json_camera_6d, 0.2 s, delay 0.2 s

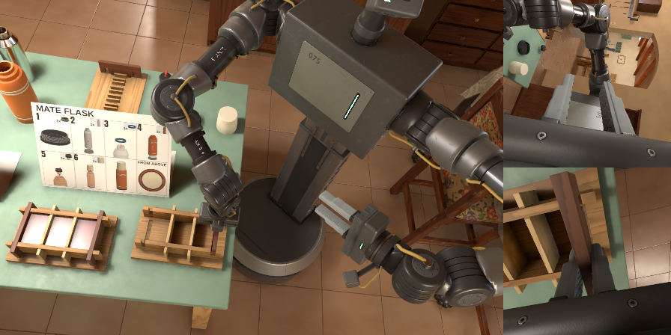R -105 181 1213, -14 49 86, 99 14 8, 11. L 144 73 783, -68 -55 48, 7 -71 -70, 32. Camera 1286, 14 -49 -86
{"right": {"position": [-0.105, 0.181, 1.213], "rotation": [0.083, -0.862, 0.500, 0.987, 0.141, 0.079], "gripper": 0.011}, "left": {"position": [0.144, 0.073, 0.783], "rotation": [-0.728, 0.445, -0.521, 0.071, -0.707, -0.703], "gripper": 0.032}}

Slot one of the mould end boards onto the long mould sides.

{"right": {"position": [-0.109, 0.192, 1.227], "rotation": [0.086, -0.860, 0.504, 0.987, 0.144, 0.076], "gripper": 0.000}, "left": {"position": [0.143, 0.072, 0.783], "rotation": [-0.728, 0.445, -0.522, 0.072, -0.708, -0.703], "gripper": 0.032}}
